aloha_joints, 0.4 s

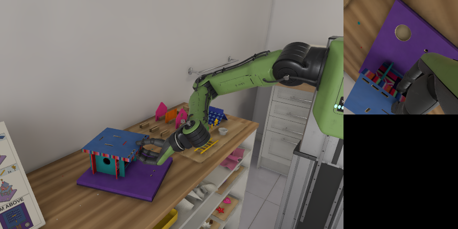R joints -28 64 124 -93 -81, 335 -548 990, 39 -92 4, -5 -6 -100, 7, tips 15 33 124, 21 55 126, 4 55 125, -12 53 122. Torso joints 756. Base. Camera 868 -4 1439, -73 -56 -39, -62 79 3
[-0.482, 1.118, 2.156, -1.615, -1.409, 0.08, 0.015, 0.033, 0.124, 0.021, 0.055, 0.126, 0.004, 0.055, 0.125, -0.012, 0.053, 0.122, 0.756, 0.000, 0.000, 0.000]

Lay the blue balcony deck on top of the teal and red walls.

[-0.484, 1.120, 2.156, -1.614, -1.407, 0.17, 0.015, 0.028, 0.124, 0.021, 0.060, 0.126, 0.004, 0.060, 0.126, -0.012, 0.059, 0.122, 0.756, 0.000, 0.000, 0.000]
